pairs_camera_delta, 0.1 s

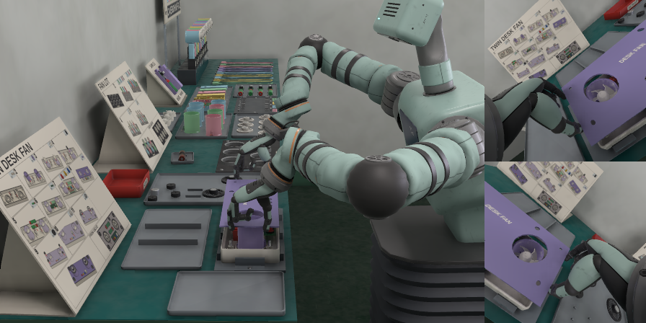R 24 42 1676, 0 99 12, -100 0 4, 36, tips 11 6 104, 12 73 105, 5 36 62. L 13 128 1389, 1 89 45, 100 1 -3, 37, tips 11 -6 105, 12 -73 106, 5 -36 61. Base. Camera 618, -1 -96 -29

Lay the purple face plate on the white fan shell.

R: position x=+1 y=+1 z=-1 rotation rx=+0.0 ry=-0.1 rz=-0.3 grip=-1 thumb thumb_x=+2 thumb_y=+1 thumb_z=+0 index index_x=+1 index_y=-1 index_z=+0 middle middle_x=+0 middle_y=+0 middle_z=+0 | L: position x=+1 y=+1 z=+2 rotation rx=+0.0 ry=+0.2 rz=-0.3 grip=+1 thumb thumb_x=+2 thumb_y=+1 thumb_z=+0 index index_x=+1 index_y=-1 index_z=+0 middle middle_x=+0 middle_y=+0 middle_z=+1
